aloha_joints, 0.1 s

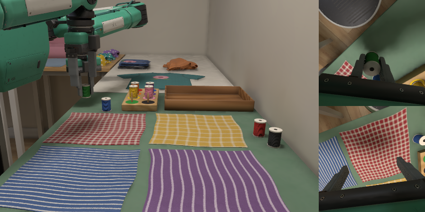R joints 98 53 -83 125 -78 98 -107, 452 -216 156, 0 0 -100, 0 100 0, 110. L joints 98 18 -98 128 93 -81 65, 358 0 55, 0 0 -100, 70 72 0, 31. Torso joints 488. Base. Camera 788 -974 321, -16 94 -29, 99 17 1
[1.714, 0.312, -1.705, 2.225, 1.619, -1.416, 1.128, 0.28, 1.719, 0.928, -1.448, 2.179, -1.359, 1.715, -1.869, 1.00, 0.488, 0.000, 0.000, 0.000]

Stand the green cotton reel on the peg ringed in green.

[1.755, 0.322, -1.649, 2.214, 1.695, -1.450, 1.105, 0.23, 1.719, 0.928, -1.448, 2.179, -1.359, 1.715, -1.870, 1.00, 0.488, 0.000, 0.000, 0.000]
